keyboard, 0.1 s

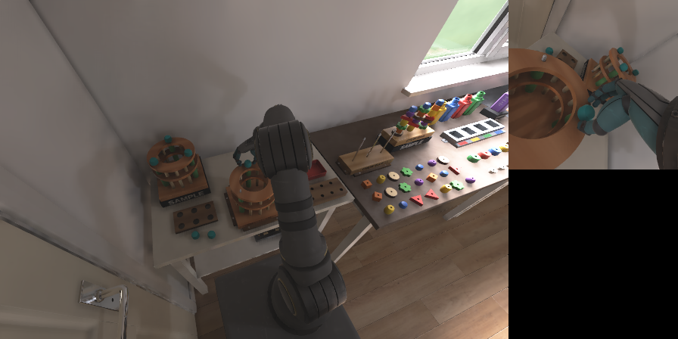R -27 573 518, 0 100 0, -100 1 -3, 38, tips 13 14 104, 20 65 106, 5 65 105. Base. Camera 743, 0 76 64, 100 0 0

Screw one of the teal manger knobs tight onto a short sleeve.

> w1 q12
